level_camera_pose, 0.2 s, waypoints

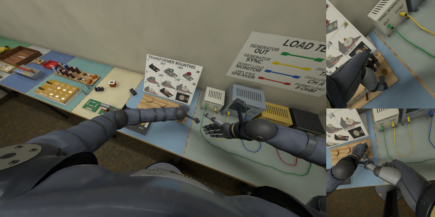R 196 506 193, -81 58 -1, 49 70 52, 30, tips 86 61 87, 21 106 124, 4 107 125, -13 107 121, -29 103 103. L 150 704 379, 0 100 0, -48 0 -88, 20, tips 17 -22 106, 17 -71 107, 6 -43 74, -10 -40 66, -21 -39 60. Base. Head 10 58. Camera 734, 0 84 54, 100 0 0
R549627298419558499549570552030t500500500i500500500m500500500r500500500l500500500 L538676345500600500452500412020t500500500i500500500m500500500r500500500l500500500 B500500500 E500500

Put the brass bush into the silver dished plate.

R549627298419558499549569553031i500499500l501501499 L538678345500600500453500412020t499500500l500501499
